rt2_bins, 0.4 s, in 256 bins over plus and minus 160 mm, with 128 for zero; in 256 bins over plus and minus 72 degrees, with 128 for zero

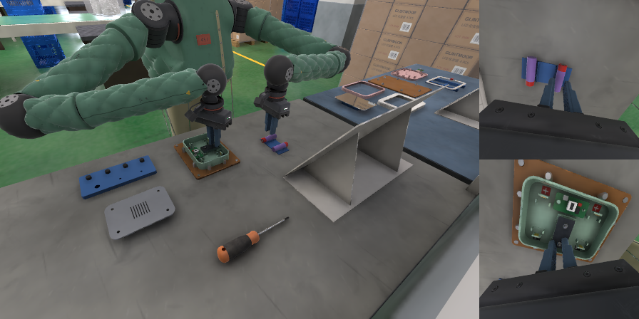R 551 -314 43, 0 0 -100, -94 -33 0, 12. L 634 -121 52, 0 0 -100, -98 18 0, 17. Camera 1042 -679 473, -54 54 -64, 69 72 3

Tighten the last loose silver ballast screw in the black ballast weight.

0 127 128 128 128 128 128 226 128 128 128 128 128 128 215
